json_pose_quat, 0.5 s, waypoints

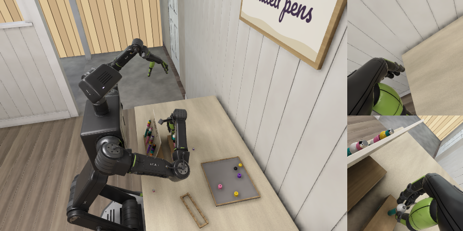R 360 130 103, 0 0 -100, -16 99 0, 10, tips 16 32 125, 25 57 126, 6 56 125, -10 43 56, -22 42 51. L 339 432 347, 0 0 -100, -99 -10 0, 96, tips 15 12 123, 21 -106 124, 4 -106 125, -13 -107 122, -28 -104 102. Base. Camera 205 -893 1035, 13 78 -62, 98 -20 -5
{"right": {"position": [0.360, 0.130, 0.103], "rotation": [0.002, 0.080, -0.997, 0.002], "gripper": 0.010, "thumb": [0.016, 0.032, 0.125], "index": [0.025, 0.057, 0.126], "middle": [0.006, 0.056, 0.125], "ring": [-0.010, 0.043, 0.056], "little": [-0.022, 0.042, 0.051]}, "left": {"position": [0.339, 0.432, 0.347], "rotation": [0.000, -0.742, 0.670, 0.000], "gripper": 0.096, "thumb": [0.015, 0.012, 0.123], "index": [0.021, -0.106, 0.124], "middle": [0.004, -0.106, 0.125], "ring": [-0.013, -0.107, 0.122], "little": [-0.028, -0.104, 0.102]}, "base": [0.000, 0.000, 0.000]}

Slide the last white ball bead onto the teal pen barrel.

{"right": {"position": [0.360, 0.130, 0.100], "rotation": [0.002, 0.079, -0.997, 0.002], "gripper": 0.000, "thumb": [0.016, 0.040, 0.123], "index": [0.023, 0.052, 0.125], "middle": [0.006, 0.053, 0.124], "little": [-0.021, 0.041, 0.051]}, "left": {"rotation": [0.001, -0.742, 0.670, -0.001]}}
